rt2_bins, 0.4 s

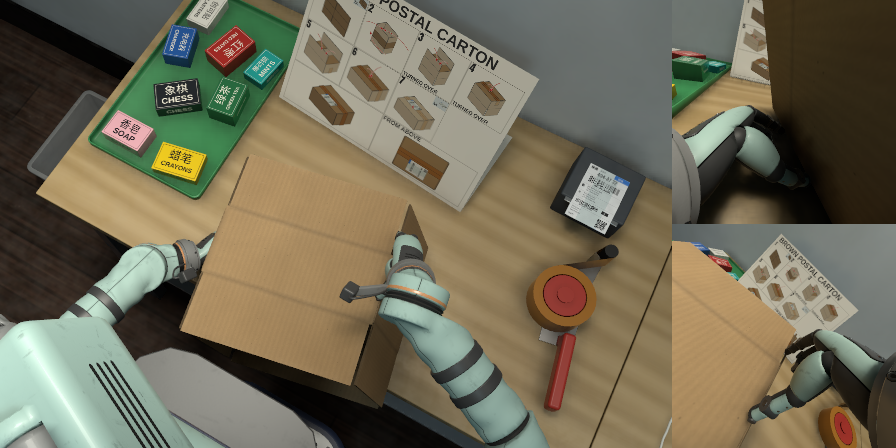R 422 -100 201, -4 17 -99, 98 20 0, 60, tips 16 -12 102, 13 85 105, 5 37 62. L 376 130 12, 18 -84 -51, -98 -20 0, 44, tips 11 -1 105, 12 -78 106, 5 -37 58. Base. Camera 90 -176 1245, 31 16 -94, 49 -87 1

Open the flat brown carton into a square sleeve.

0 119 171 114 138 130 128 106 126 132 129 128 127 128 128 128 128 123 159 131 121 127 128 143 129 122 129 129 135 128 128 128 127 128 128 128
